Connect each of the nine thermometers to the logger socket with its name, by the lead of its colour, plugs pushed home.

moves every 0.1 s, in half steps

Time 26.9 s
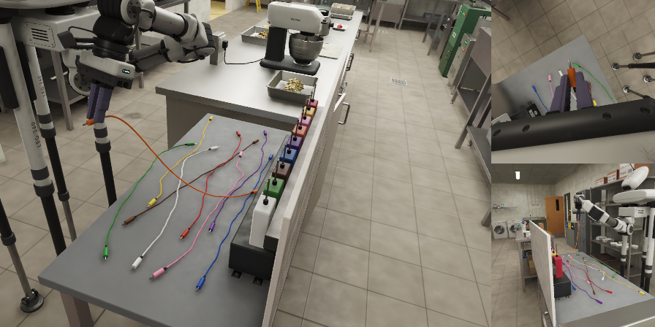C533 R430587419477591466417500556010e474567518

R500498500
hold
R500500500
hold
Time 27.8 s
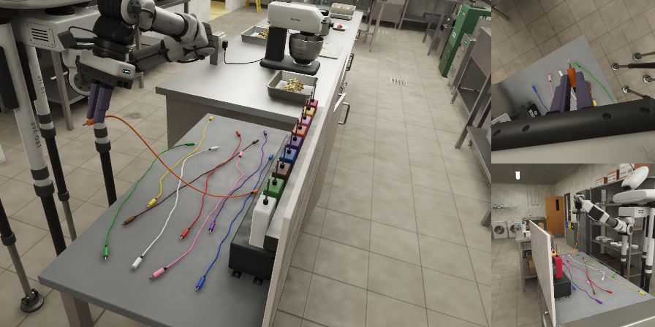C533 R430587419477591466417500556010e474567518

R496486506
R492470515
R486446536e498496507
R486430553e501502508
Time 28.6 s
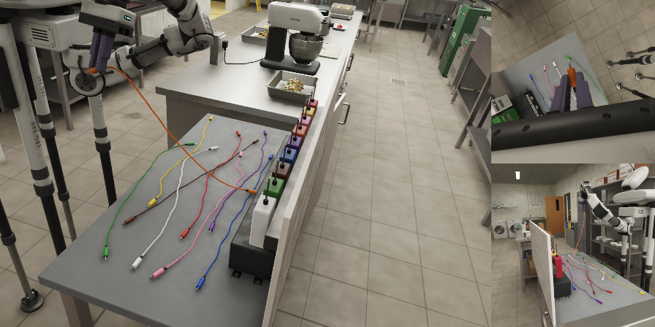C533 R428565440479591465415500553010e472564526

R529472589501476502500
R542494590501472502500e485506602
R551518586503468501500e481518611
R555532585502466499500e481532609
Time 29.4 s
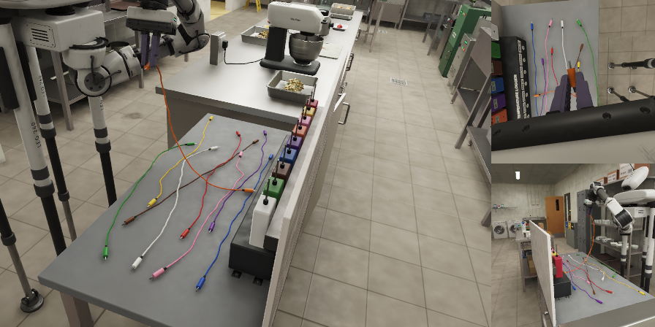C533 R447574471494591459401500513010e465575566

R560564569502464499500
R561566566502466499500
R560568563500466500500
R560570561500464500500
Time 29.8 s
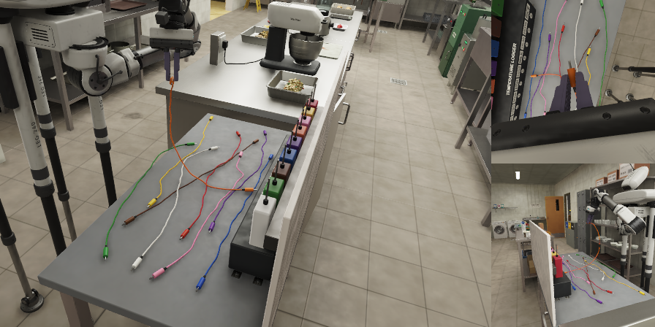C533 R459587484504591459401499489010e456586582

R560572561500464500500
R561572558502464499500
R562574556502464499500
R561574554502464499500
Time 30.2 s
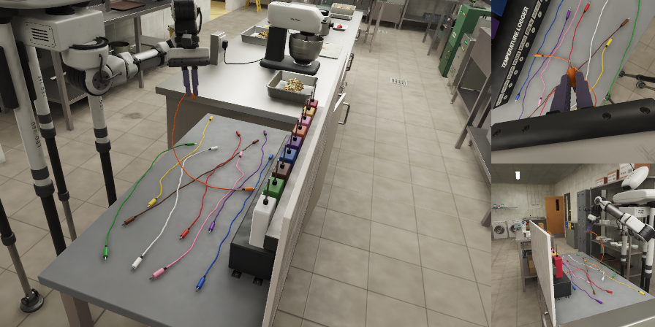C533 R473603497515591462408499461010e447597592

R561574554499464498500
R561574554499464498500
R563576551500464500500
R562578549502464499500
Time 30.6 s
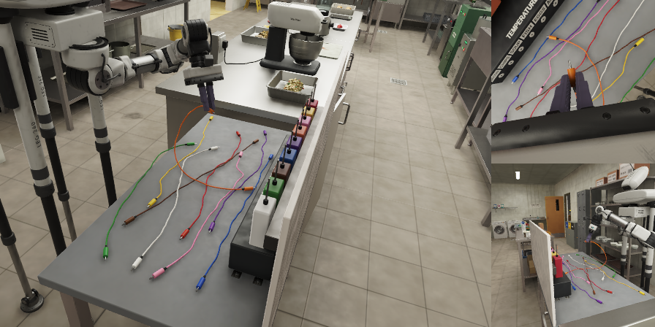C533 R486619507524591467420499440010e439608598

R563578547502464499500
R563578545502464499500
R565578544500464500500
R566578542499464498500
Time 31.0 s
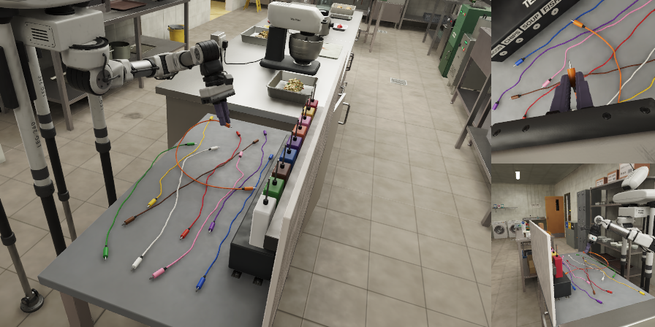C533 R498633515531591473435499424010e434616600

R568578541499464498500
R569576539501464497500
R571578536502466499500e508536487
R573578531502468499500
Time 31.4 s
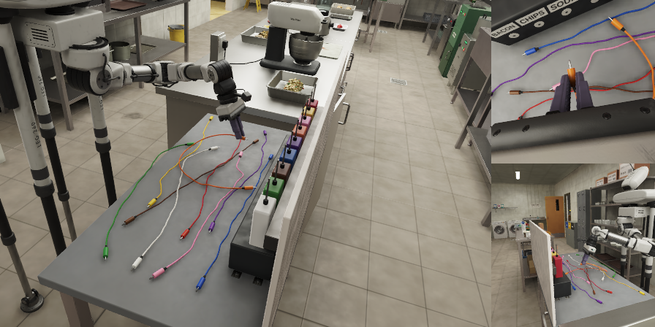C533 R513650524537591483458500409010e433623599

R578578525500474500500
R581574522499482498500
R578564513
R568550503
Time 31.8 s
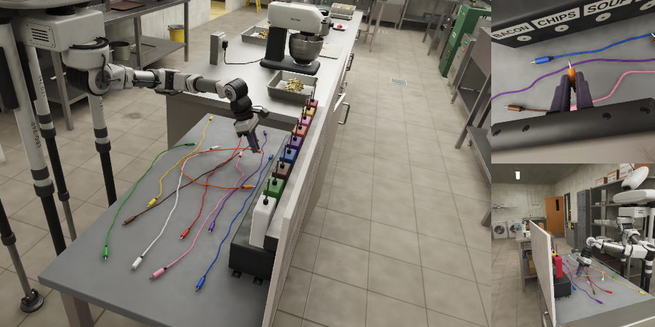C533 R529665528539591487468500405010e438629595

R551530496
R532516494500500500500
R515504495
R505500496
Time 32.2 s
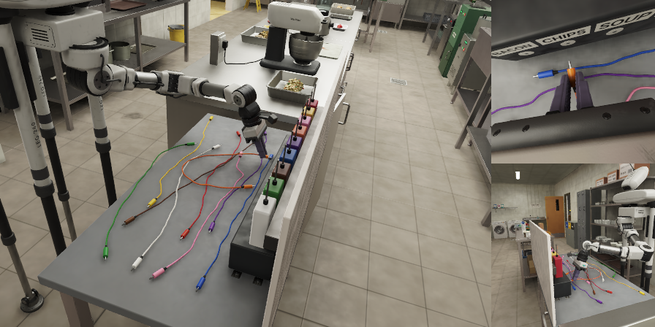C533 R534668527539591487468500405010e442629591

hold
hold
hold
R504498494
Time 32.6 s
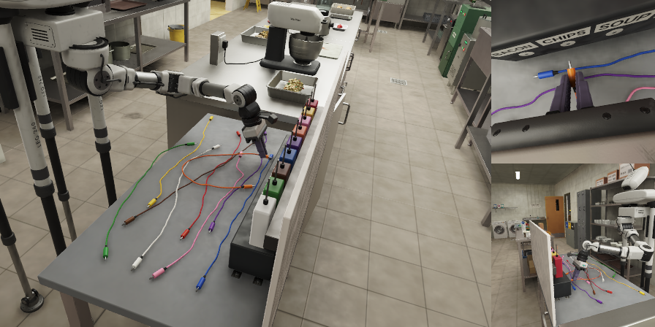C533 R535668527539591487468500405010e442629591

R511498490
R515498489
R518500492
R517500493
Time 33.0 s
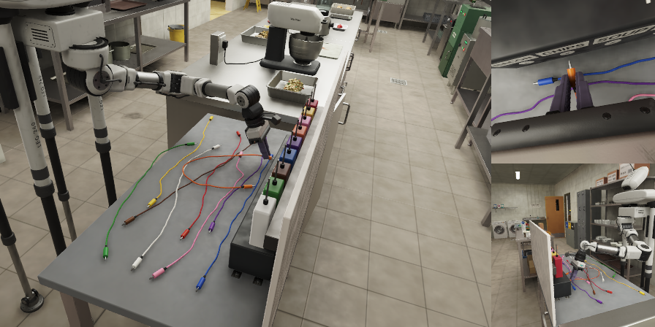C533 R538668525539591487468500405010e445629589

R515500495
R511498496
R510498497
R510500497
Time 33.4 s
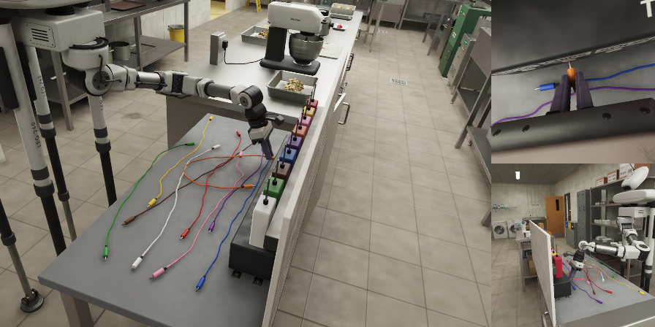C533 R540667524539591487468500405010e447628588

R510500497
hold
hold
hold
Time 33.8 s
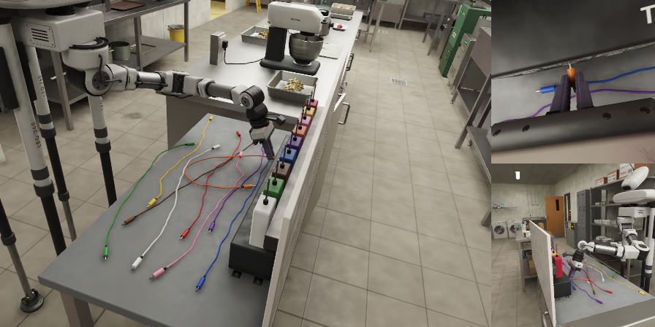C533 R541667523539591487468500405010e448628587

hold
R506502498
R511502496
R515502495
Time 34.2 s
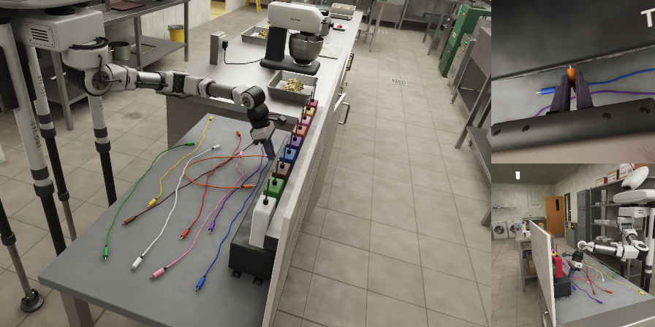C533 R542667523539591487468500405010e448628587

R515502495
hold
hold
R510502499
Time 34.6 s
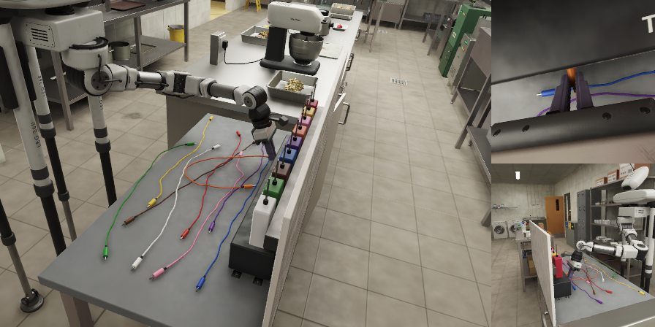C533 R543667523538592487468500405010e450627586

hold
hold
R506502498
R502502499
R500502500
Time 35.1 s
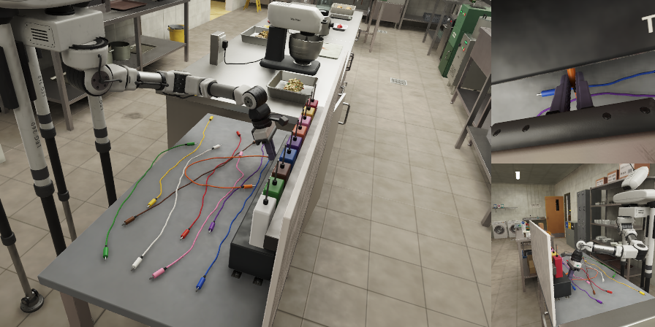C533 R543667523538592487468500405010e449627586

R498502501499500498513
R498502501500500500500
hold
hold
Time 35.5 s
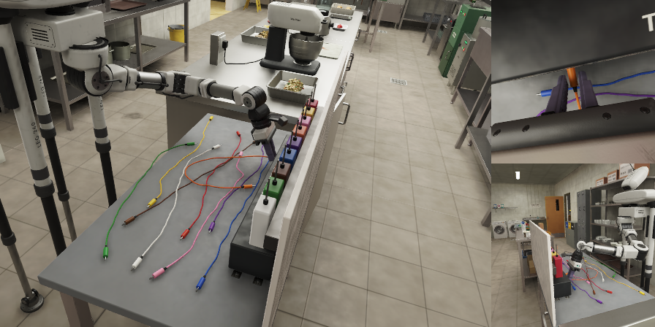C533 R542667523538591487468500405023e449627586

hold
R496492501
R492482502
R485470500499496498500
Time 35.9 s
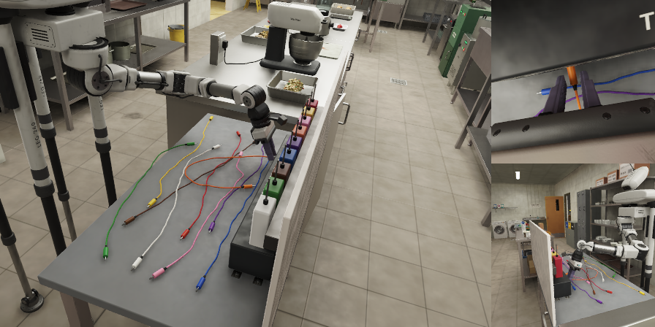C533 R542666523538591487468500405023e449627587

R479464494499492498500
R467466477498484494500
R456470455499478492500
R444480432499470490500e510512486
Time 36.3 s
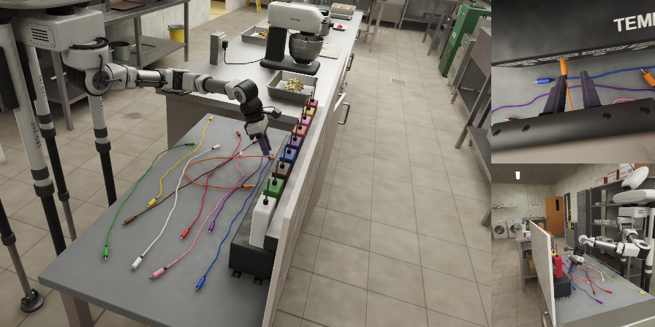C533 R535659519543590490478500402023e448625588

R439490417499466490500
R438500406499466490500
R438504406500466487500
R439508408500464487500
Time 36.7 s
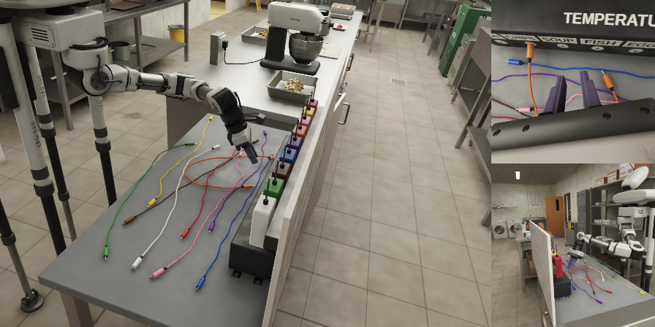C533 R523658502551586501501500400023e454628581

R442514412501466489500e561482434
R456520430501474491500e554462447
R471524457503484495500e539456464
R485522480499492498500e519472481
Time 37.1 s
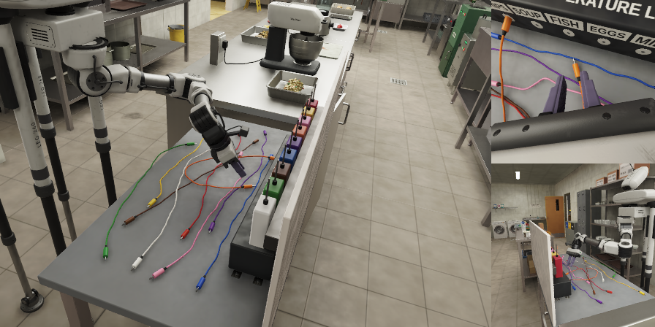C533 R513662487555583511519500402023e464623570

R496514493e508480493
R499508498e501488504
hold
hold
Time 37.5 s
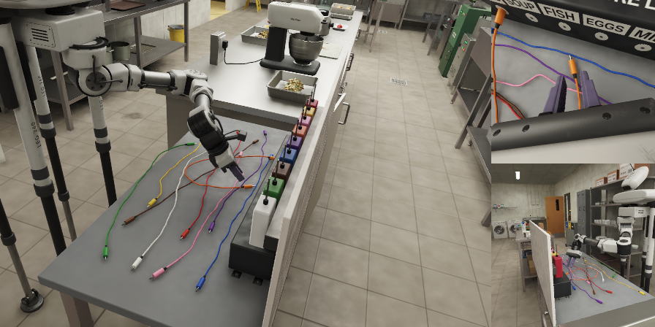C533 R513664487555583511520500402023e465620570

hold
R511510503500496500495
R523520505
R529528505500494500500
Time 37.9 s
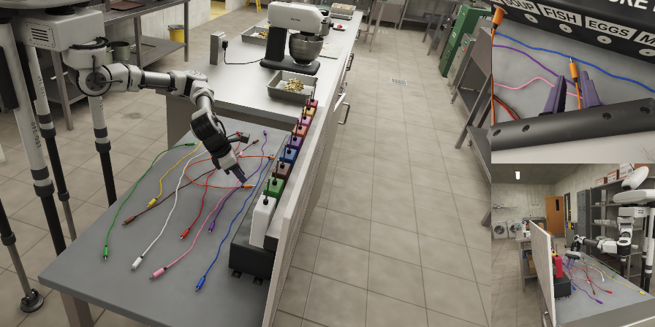C533 R515666487555583512522500402023e465621569

R527530506
R520532504500496500500
R514530504
R507524502
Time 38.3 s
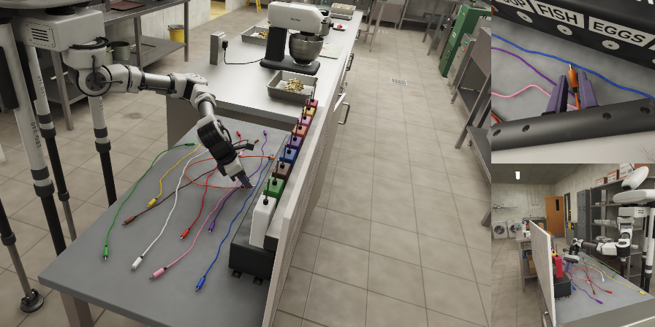C533 R519673488554583514525500403018e465624568

R503516503
hold
R500502500
hold
R502500499500500500482
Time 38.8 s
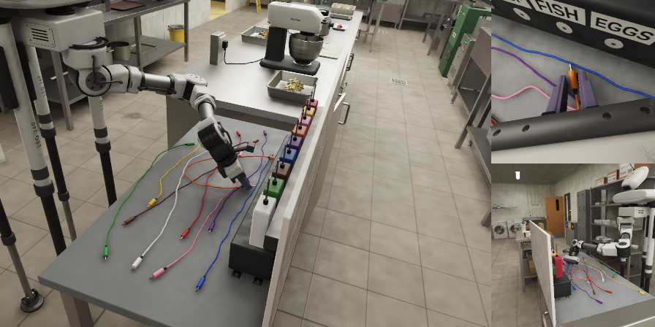C533 R520674488554583514525500403018e465625568

hold
hold
hold
hold
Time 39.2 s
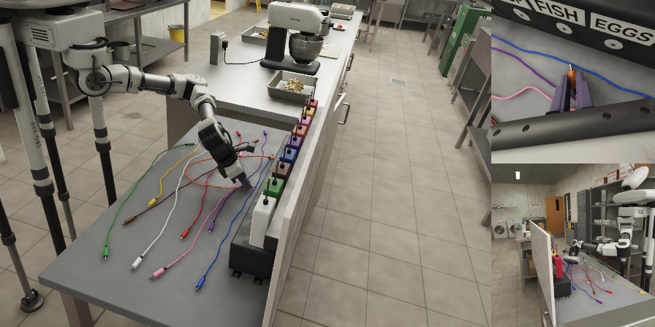C533 R520674488554583514525500403011e465625568

hold
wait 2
R500488500
R500474500500504500500
R503452501500512500500
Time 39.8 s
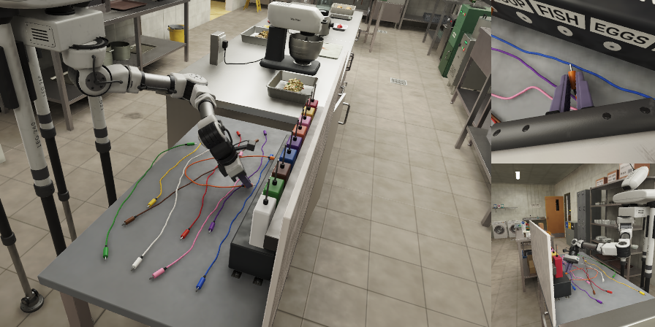C533 R520672488554583513524500403010e465623569

R509436503500522500500
R518420509500530500500
R525412513500536500500
R535410516500538500500
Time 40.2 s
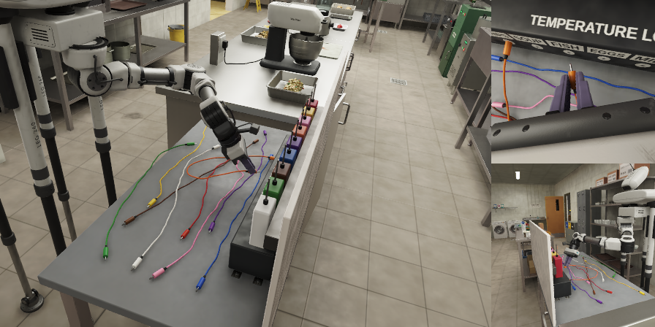C533 R522659489556583505508500400010e463615575

R542414518500538500500
R548422518501538502500
R553430514501538502500
R553448508500532500500
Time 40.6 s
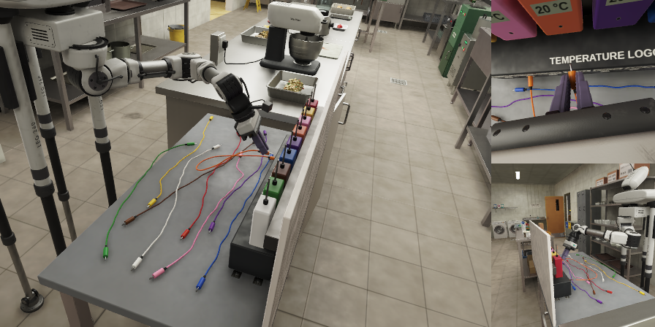C533 R531643492555583490482500402010e460607580

R549468501497522499500
R537488497499512498500
R523498495500506500500
hold
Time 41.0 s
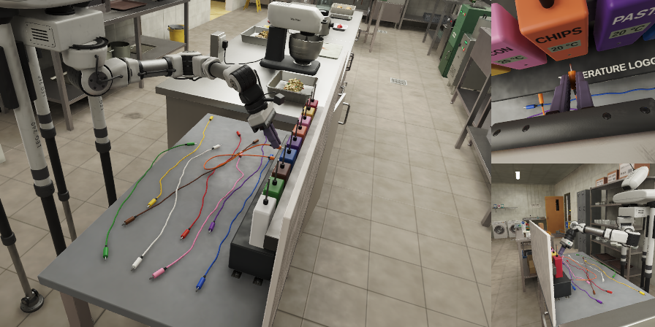C533 R540637492553583482468500405010e461605579

hold
hold
R506500498
R510502497
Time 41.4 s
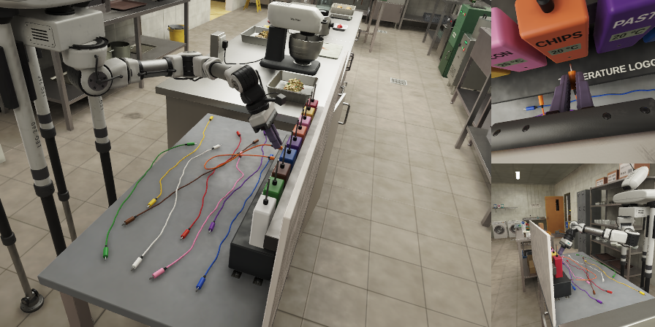C533 R541637492553583482468500405010e461605578

R511502496
R510500497
R510500497
R510500497
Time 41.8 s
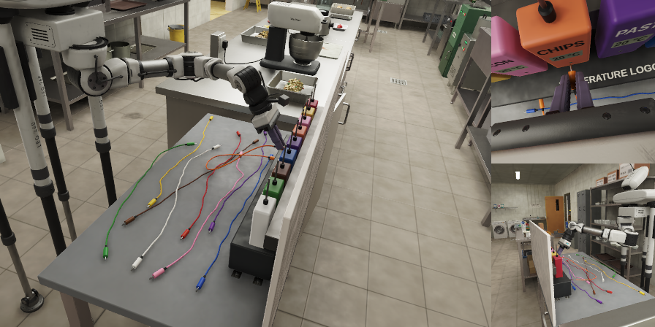C533 R542637492553583482468500405010e462605577

R510500497
R510500497
hold
hold
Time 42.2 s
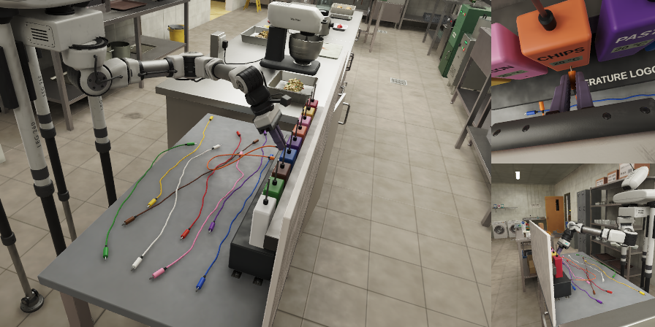C533 R544637491553583482468500405010e463605576

hold
R508502499
R516502497
R520502496
R518502496
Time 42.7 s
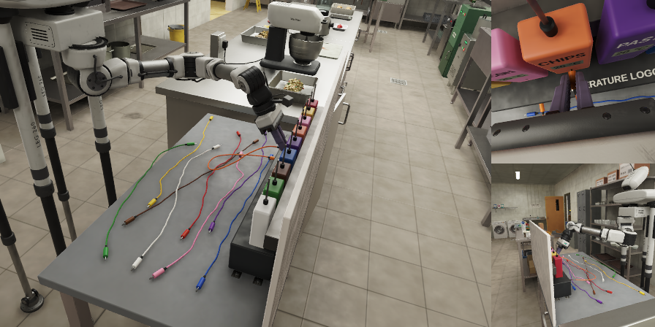C533 R545637490552583482468500405010e464605575

R516502497
hold
hold
R506502500
R503502501
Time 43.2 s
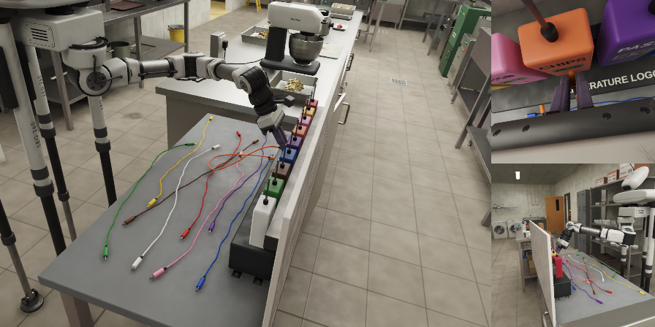C533 R546637490552584482468500405010e464605574

R501502502
R499502503499500498513
hold
hold
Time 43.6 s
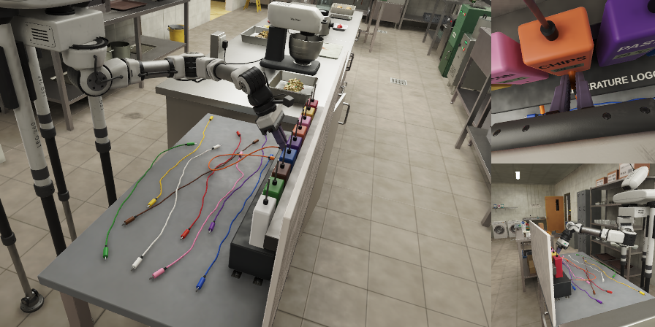C533 R546637490553583481467500405010e464605575

hold
hold
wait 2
R497496499
R494490500
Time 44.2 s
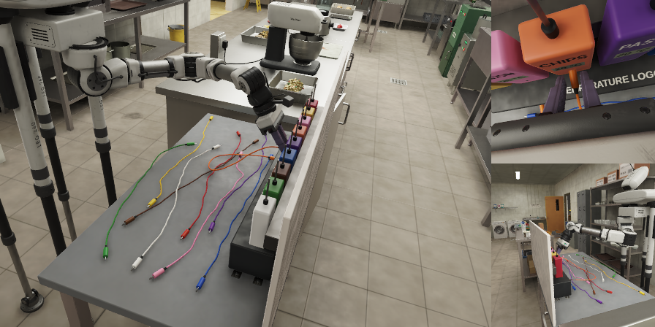C533 R546637490553583482468500405023e464605575

R486482494
R479476486
R464470461501510502500
R453470439501520504500
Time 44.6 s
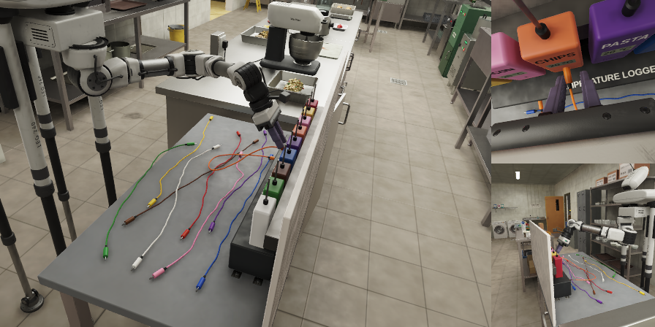C533 R542633489553583482467500405023e464603575

R448478422502532506500
R450488417502536506500
R453498412504540505500
R453504412504540505500
